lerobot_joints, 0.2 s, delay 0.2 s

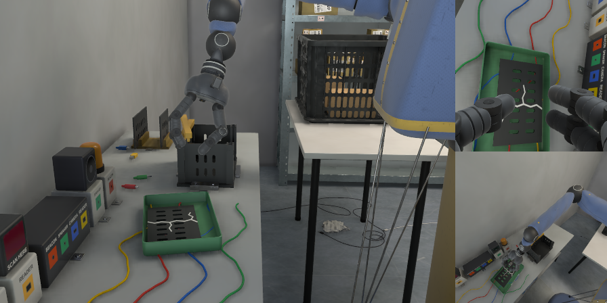R joints 102 6 -107 107 -43 -10 168, 657 332 212, 18 51 -84, 89 27 36, 35, tips 0 -30 176, 15 28 178, -15 28 178. Torso joints 814. Base. Camera 410 1341 516, 15 -94 -30, -99 -16 0
{"j1.pos": 101.7, "j2.pos": 5.7, "j3.pos": -106.7, "j4.pos": 106.7, "j5.pos": -43.4, "j6.pos": -9.7, "j7.pos": 167.7, "grip.pos": 23, "thumb_x.pos": 0.0, "thumb_y.pos": -29.5, "thumb_z.pos": 176.3, "index_x.pos": 15.2, "index_y.pos": 27.8, "index_z.pos": 177.7, "middle_x.pos": -15.2, "middle_y.pos": 27.8, "middle_z.pos": 177.8, "t1.pos": 814.2, "forward.pos": 0.0, "left.pos": 0.0, "turn_left.pos": 0.0}

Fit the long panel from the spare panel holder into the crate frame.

{"j1.pos": 104.1, "j2.pos": 13.7, "j3.pos": -106.5, "j4.pos": 107.7, "j5.pos": -44.1, "j6.pos": -3.0, "j7.pos": 165.1, "grip.pos": 23, "thumb_x.pos": 0.0, "thumb_y.pos": -29.6, "thumb_z.pos": 176.3, "index_x.pos": 15.2, "index_y.pos": 28.2, "index_z.pos": 177.5, "middle_x.pos": -15.2, "middle_y.pos": 28.0, "middle_z.pos": 177.7, "t1.pos": 813.0, "forward.pos": -0.1, "left.pos": 0.1, "turn_left.pos": 0.0}
